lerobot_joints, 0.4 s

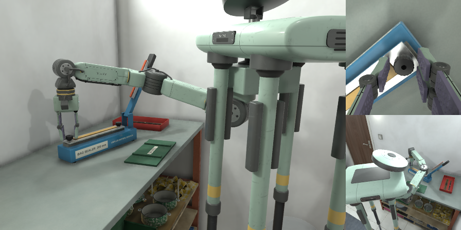R joints -40 103 -85 64 -80 100 -71, 408 603 104, 0 0 -100, 6 100 0, 36. Torso joints 599. Base. Camera -693 552 436, 92 -30 -24, -31 -95 1
{"j1.pos": -40.1, "j2.pos": 103.0, "j3.pos": -84.9, "j4.pos": 64.1, "j5.pos": -80.3, "j6.pos": 99.9, "j7.pos": -70.8, "grip.pos": 30, "t1.pos": 598.9, "forward.pos": 0.0, "left.pos": 0.0, "turn_left.pos": 0.0}

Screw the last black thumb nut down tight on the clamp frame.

{"j1.pos": -40.3, "j2.pos": 102.1, "j3.pos": -83.6, "j4.pos": 64.2, "j5.pos": -81.9, "j6.pos": 100.9, "j7.pos": -115.9, "grip.pos": 14, "t1.pos": 599.0, "forward.pos": -0.1, "left.pos": 0.0, "turn_left.pos": 0.0}
